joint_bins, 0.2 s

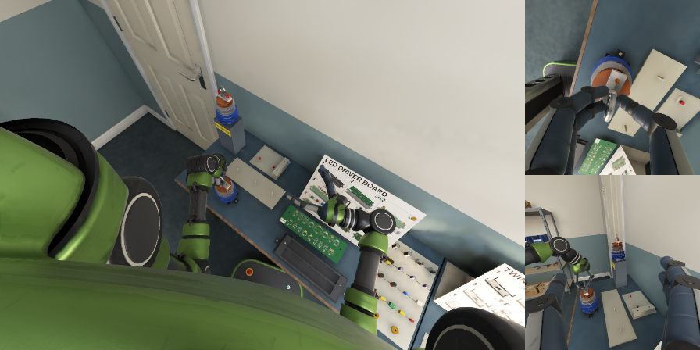R joints 4 -16 110 91 -102 4, 418 -12 398, 53 85 0, 85 -53 0, 126, tips 0 -75 146, 12 74 147, -12 74 147. L joints 22 -12 107 17 -59 154, 430 330 173, -1 -1 -100, 100 -1 -1, 10, tips 0 14 145, 12 -13 146, -12 -13 146. Torso joints 839. Camera 91 21 1025, 43 15 -89, 33 -94 0

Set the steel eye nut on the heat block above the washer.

128 128 128 128 128 128 255 128 128 128 128 128 128 128 128 128 127 128 131 127 126 130 0 128 128 128 128 128 128 128 128 128 128
